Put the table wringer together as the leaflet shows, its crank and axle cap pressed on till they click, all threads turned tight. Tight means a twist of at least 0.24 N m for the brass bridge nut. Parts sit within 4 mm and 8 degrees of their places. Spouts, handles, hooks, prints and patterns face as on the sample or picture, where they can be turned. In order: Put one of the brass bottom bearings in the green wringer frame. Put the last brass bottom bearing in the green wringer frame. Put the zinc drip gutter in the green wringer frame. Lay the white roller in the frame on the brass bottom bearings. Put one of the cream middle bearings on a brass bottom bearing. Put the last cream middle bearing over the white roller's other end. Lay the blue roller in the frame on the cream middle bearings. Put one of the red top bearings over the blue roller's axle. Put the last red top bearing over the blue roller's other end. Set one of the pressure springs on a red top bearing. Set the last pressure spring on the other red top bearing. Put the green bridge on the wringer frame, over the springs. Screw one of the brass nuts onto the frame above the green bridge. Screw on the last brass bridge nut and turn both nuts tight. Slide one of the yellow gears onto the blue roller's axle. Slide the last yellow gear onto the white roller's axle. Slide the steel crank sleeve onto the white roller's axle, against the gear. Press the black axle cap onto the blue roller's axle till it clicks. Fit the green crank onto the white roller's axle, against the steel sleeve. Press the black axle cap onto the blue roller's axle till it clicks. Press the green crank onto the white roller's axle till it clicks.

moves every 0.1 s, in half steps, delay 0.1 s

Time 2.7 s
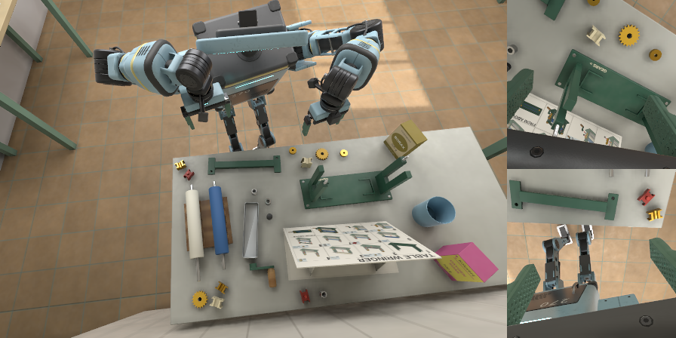C568 R460671361500600500407500463110e392640388 L552684363500600500593500537110e588652428

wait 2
R493500499501506499500
R484500496503514497500
R474500492504520496500e476504513
R463500490507528493500e469506521
R456500489508538488500e460512522
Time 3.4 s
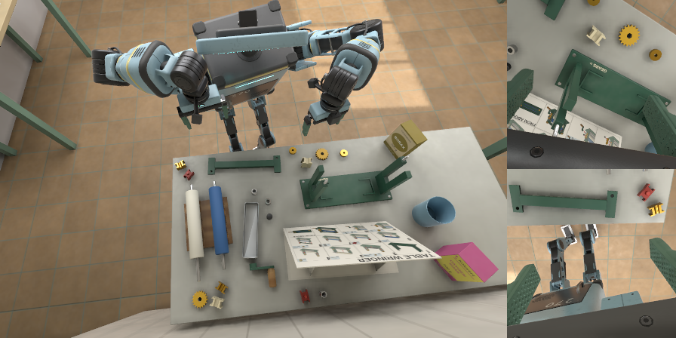C568 R456671360503600502404503474110e387641391 L552684363500600499593500537110e588652428

R449504487511544488500e453518524
R443506488514546485500e450520527
R439510489518550484500e446528528
R437512491521554484500e444534527
R439516492523554481500e443540526
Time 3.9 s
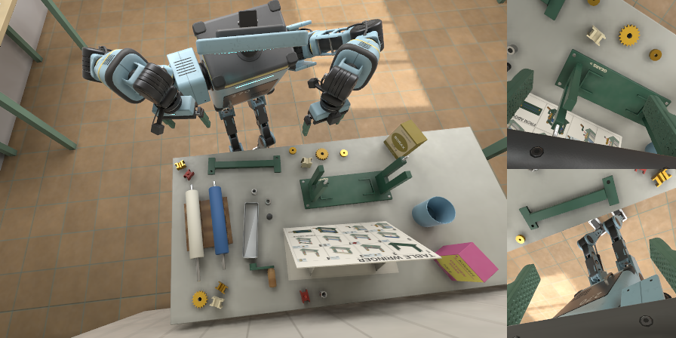C568 R441673357519598511403517519110e373648398 L552684363500600500593500537110e588653428

R443522493528552479500e444544524
R447526494531550479500e448548523
R455528496533546479500e454552520
R462530497535542481500e458554515
R470530499533538482500e463552510
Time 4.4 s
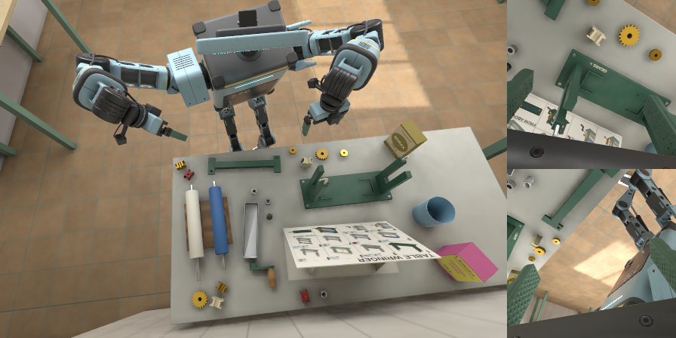C568 R427680356546586522428522566110e360662404 L552684363500600500593500537110e588653428

R479528499535532483500e469550507
R483528498534526485500e476548502
R490526496529522486500
R494520497525518491500
R497516500521512492500
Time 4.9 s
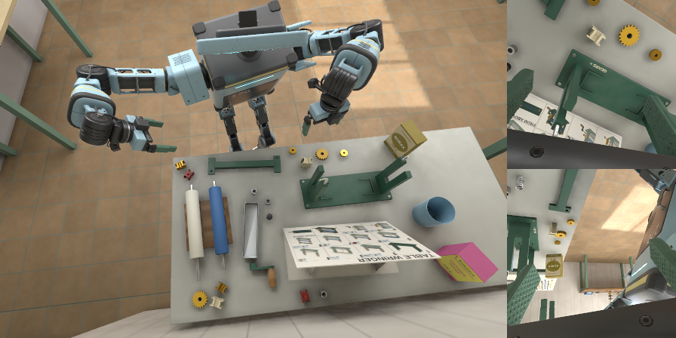C568 R422687356565570530451507587110e353674404 L552684363500600499593500537110e588653428

R499512501515508495500
R500508500508506497500
R500504500504502498500
hold
hold
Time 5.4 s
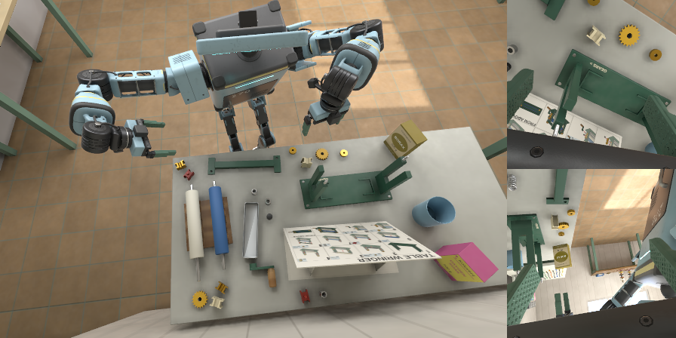C568 R422689356569564533457500590110e352677404 L552684363500600499593500537110e588652428

R489526500499500501460 L520492508
R477556501499500501460e485528516 L542486517
R468576502500500500460e485516527 L564504525
R462586503500500500460e490498534 L580532532
R458590501500500500469 L587550536
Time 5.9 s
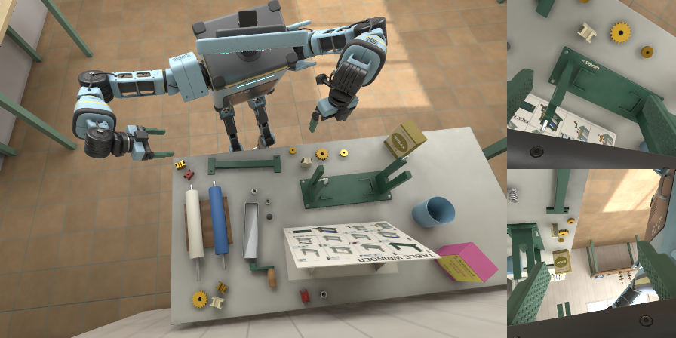C568 R416702356569564533457500590073e349681409 L562685367500600499593500537110e597655434

R455590498 L586554534500498500500
R450588497 L583558532500490494500e551530548
R449588496 L582560530501482487500e541524547
R449590496 L583562532501476484500e537526543
R453590497499500501500 L580564532500472483500e534528540
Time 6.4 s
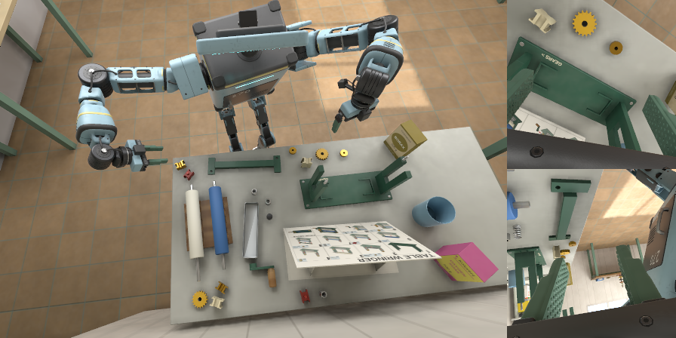C568 R403726356569564533457500590049e348681412 L586700376506600500589495545110e611664447

R460592498 L580568532498470482500e531528540
R466592501 L579566530498470482500e527528536
R475592504 L580566529497470480500e527532539
R485584505 L580566529495470482500e524532536
R500560508 L580568529492470482500e522532538
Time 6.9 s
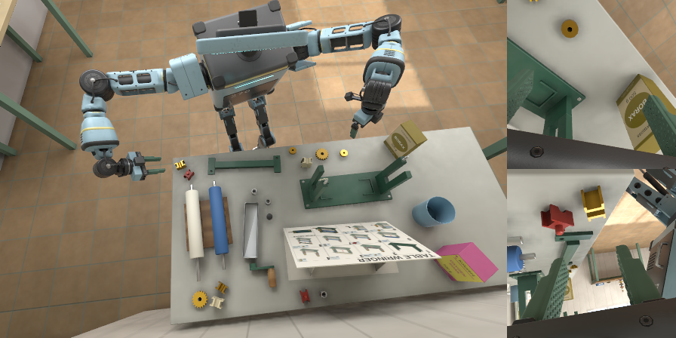C568 R394751357569564533457500590049e348686409 L608718384523597501570483569110e619672458

R514536511 L579566530492472482500
R513516507 L579564530492472482500
L579566530491472480500e521554531
R500500500 L576562527491474480500e518550531
L570556525491476483500e512536528
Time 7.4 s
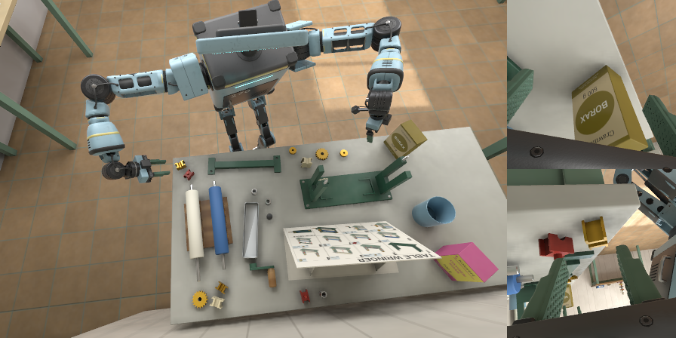C568 R395758358569565533457500590049e348687408 L630737392539592502546479586110e625684467

L557542521491480486500e506520520
L539530514494486492500e505516515
L519514507497494494500e502506507
L506504503e500500503
Le500500500
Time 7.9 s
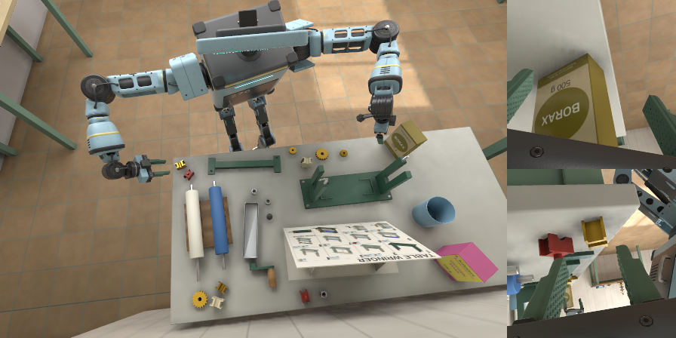C568 R396758358569565533457500590049e348687408 L641745396547588503532480593110e626687470

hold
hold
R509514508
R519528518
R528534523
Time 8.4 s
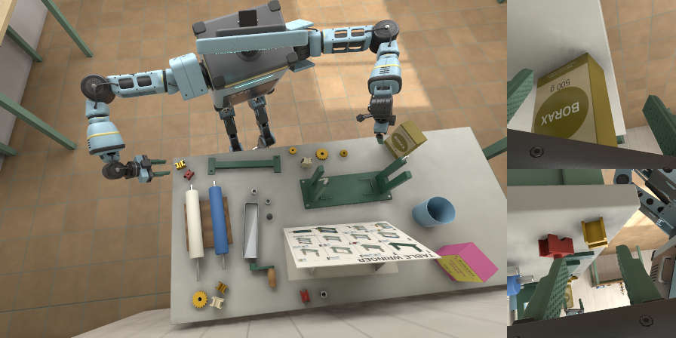C568 R397760360569565533457500590049e348687408 L641745396547588503532480593110e626687470

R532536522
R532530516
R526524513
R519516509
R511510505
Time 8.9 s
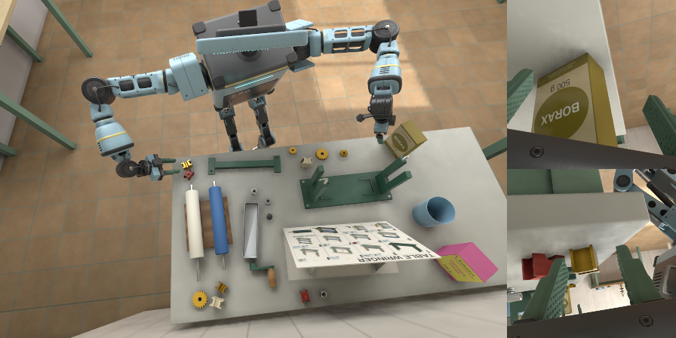C568 R404768364569565533456500590049e348689407 L641745396547588503532480593110e626687470

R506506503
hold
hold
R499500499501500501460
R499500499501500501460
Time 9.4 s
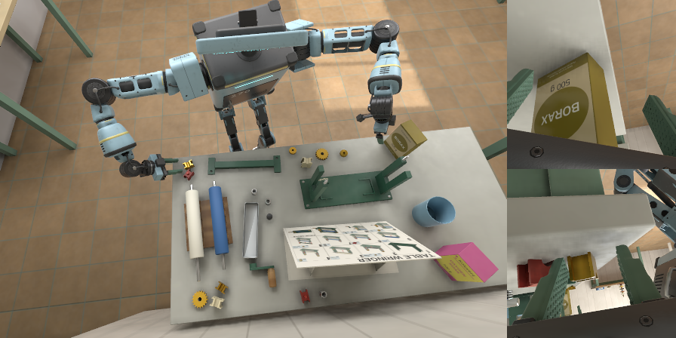C568 R406769365569565533457500590049e348689406 L641745396547588503532480593110e626687470

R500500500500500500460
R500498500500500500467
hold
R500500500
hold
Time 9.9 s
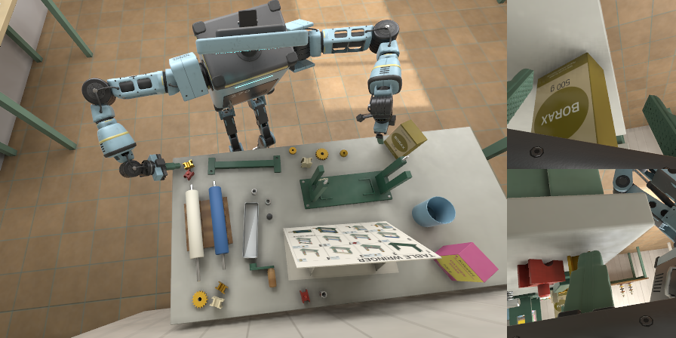C568 R405769365569565533457499590000e348689406 L641745396547588503532480593110e626687470

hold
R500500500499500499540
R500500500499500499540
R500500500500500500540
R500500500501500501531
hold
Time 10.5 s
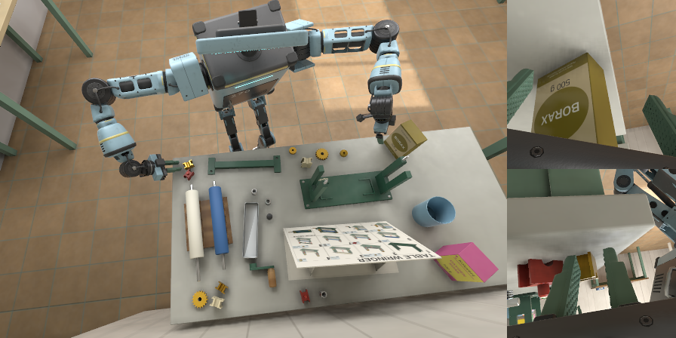C568 R405769365569565533457500590039e348689406 L641745396547588503532480593110e626687470

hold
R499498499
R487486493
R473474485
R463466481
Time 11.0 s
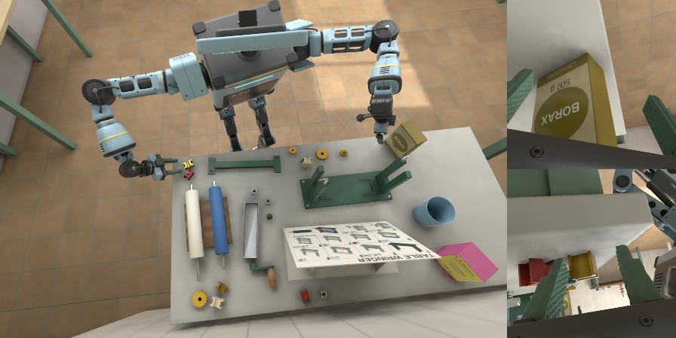C568 R404767364568565533456499590049e348688407 L641745396547588503532480593110e626687470

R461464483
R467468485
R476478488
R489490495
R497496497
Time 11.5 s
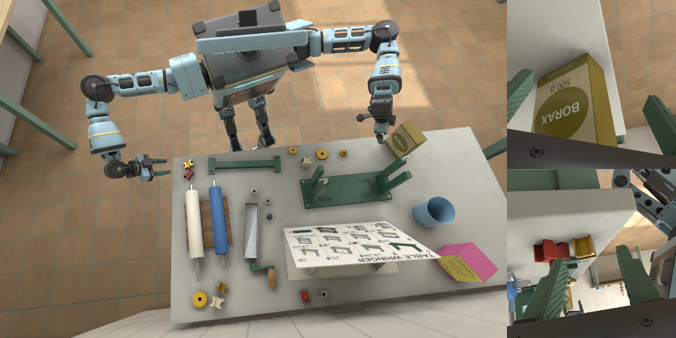C568 R395760360568565533457499590049e348686408 L641745396547588503532480593110e626687470

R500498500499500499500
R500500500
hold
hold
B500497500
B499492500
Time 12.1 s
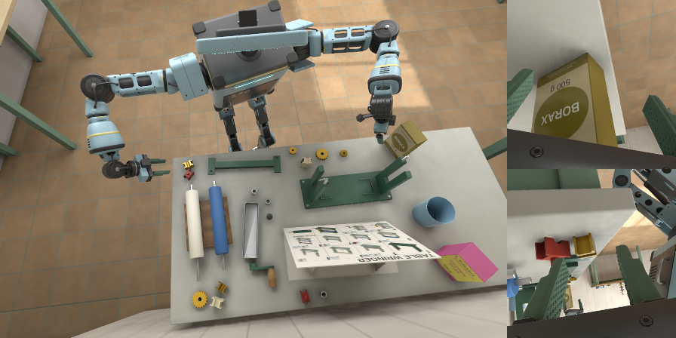C568 R395759360569565533457500590049e348686408 L641745396547588503532480593110e625687470

B497486500
B496481499
B496476499
B495472499
B495468499
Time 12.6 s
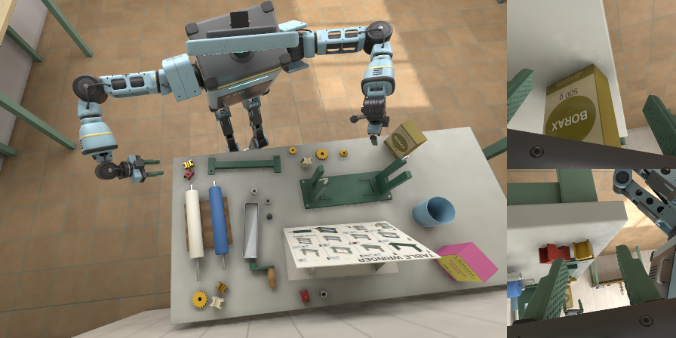C568 R385759358569565533457500590049e337686406 L631745394547588503532480592110e614687467

B495467499
B494465499
B493464499
B494464499
B494466499
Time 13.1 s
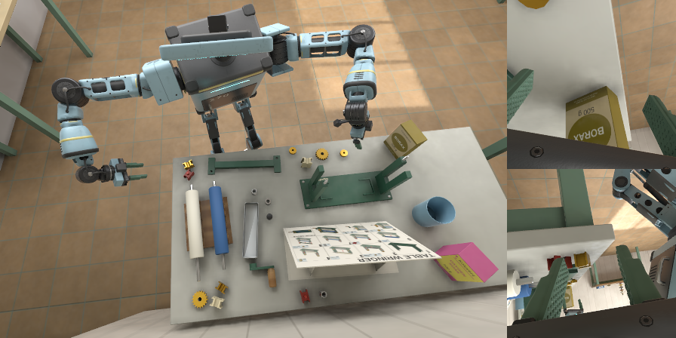C568 R366759354569565533457500590049e318686403 L612745389547588503533480592110e596687463

B495468499
B495471499
B496475500
B496479500
B497484500
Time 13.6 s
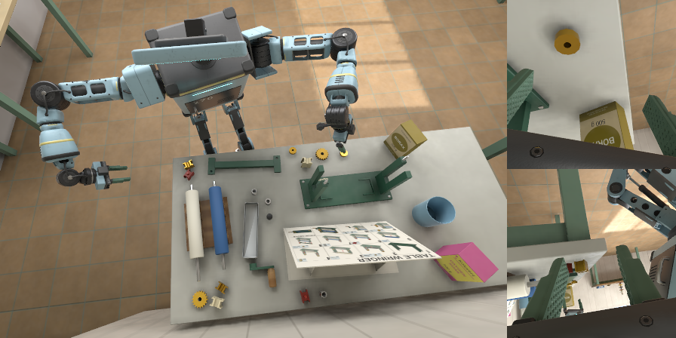C568 R350759351569565532457500590049e302686400 L596745385547588503533480592110e581687459

B498490499
hold
hold
hold
hold
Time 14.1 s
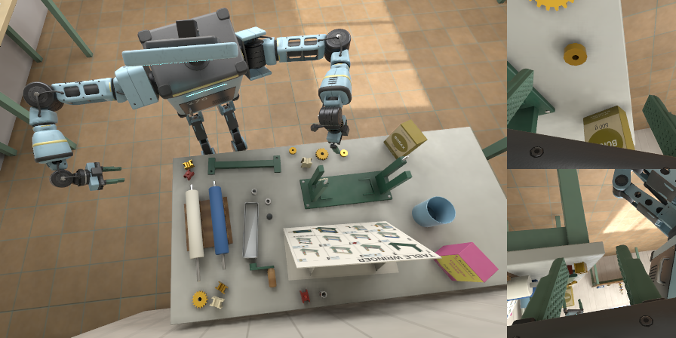C568 R346759351569565532458500591049e300686400 L593745384547588503533480592110e578687459

hold
L462500497493494507460
L423502494486490515460
L398500492484488520460
L387498492482484525460
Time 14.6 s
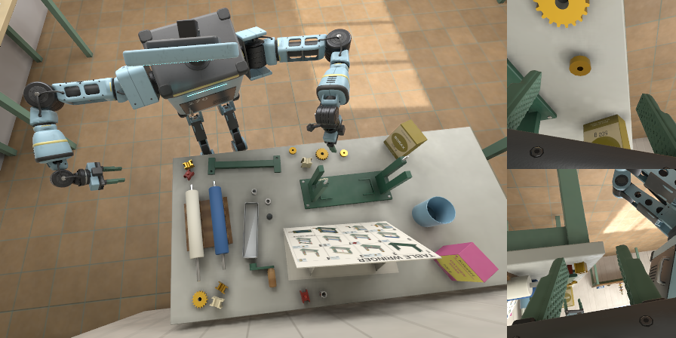C568 R346759351569565532458500591049e300686400 L582746384541591499530488595081e578687459

L382496491481484526500e497490492
L385498491482484525500e495488485
L382498491484482526500e495490479
L382498491485482527500e497494477
L384498492487484529500e495492476
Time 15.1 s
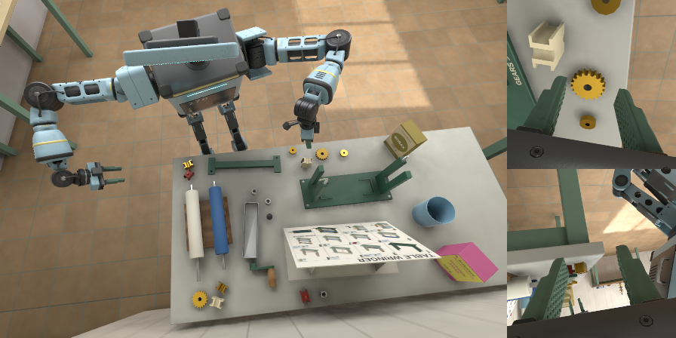C568 R346759351569565532458500591049e300686400 L550745381520597488514510599049e577685454

L384502492487484529500e494492472
L382504494487482529500
L381504492490482529500
L382504494490484529500
L381506495491484530500e486496451
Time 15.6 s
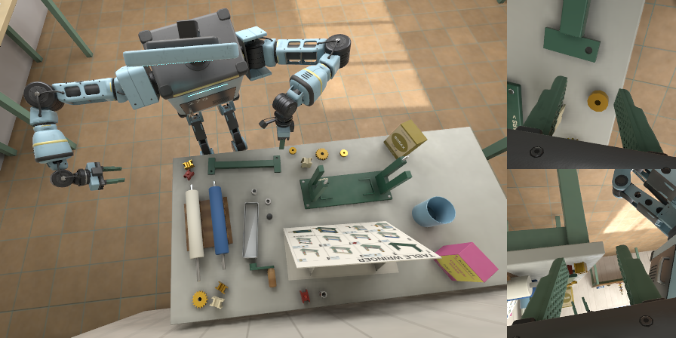C568 R346759351569565532458500591049e300686400 L518745379497597477494522597049e574684444

L384508495492484531500e481496447
L382508494492484531500e477500440
L382510494492484531500e474508434
L382510494492484531500e468514429
L384510492494484533500e465522426
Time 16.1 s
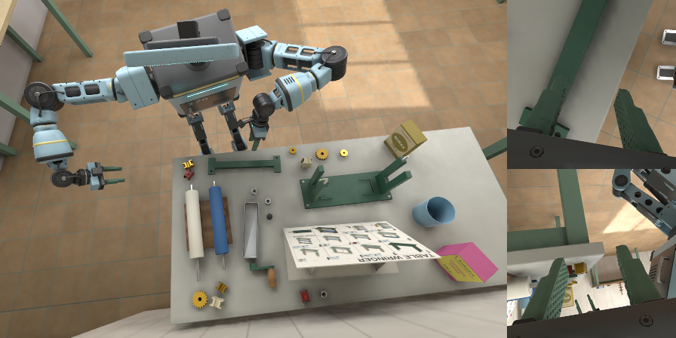C568 R346759351569565532458500591049e300686400 L486748378475591468473525593049e567684426

Re500500500 L385512493497486533500e461534425
L385512491497486533500e454544424
L385514491497486533500e450556425
L385516491500488533500e444570428
L385514488500488533500e439582434
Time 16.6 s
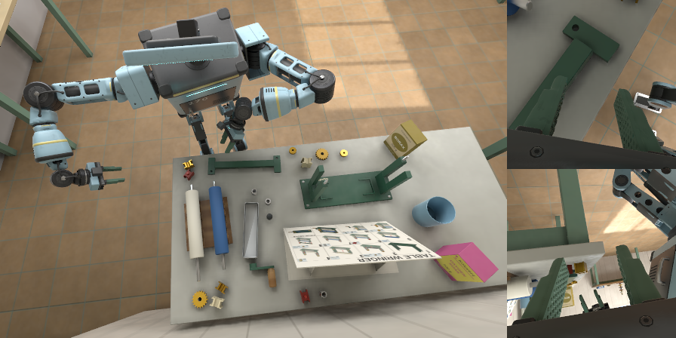C568 R346759351569565532457500591049e300686400 L455751377454580461454516587049e554697406

L389518486500488533500e435590444
L399518485500490533500e437588459
L423520482501492525500
L449520482499494518500
L476514488499496510500
